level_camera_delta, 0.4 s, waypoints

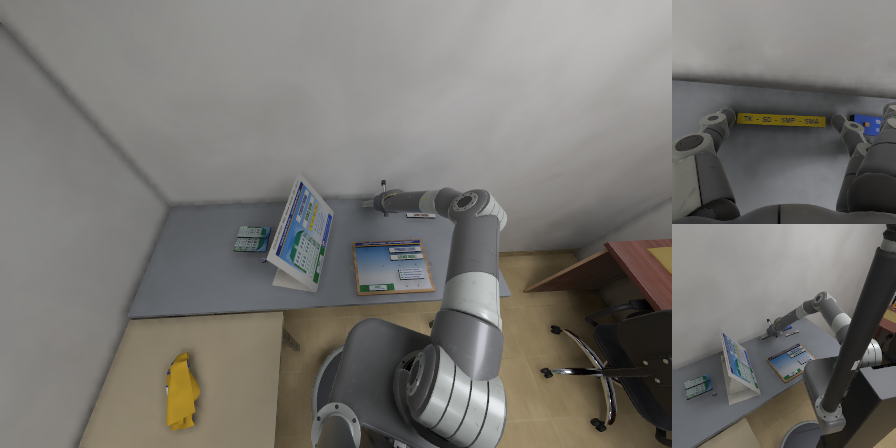R 221 965 780, -6 79 61, 100 0 9, 134, tips 0 -79 176, 30 124 157, 0 78 178, -30 125 157. Base. Camera 989, 0 83 56, 100 0 0

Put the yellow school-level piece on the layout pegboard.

R500504499500500500499t500502500i500501500m500498500r500500500 B500500500
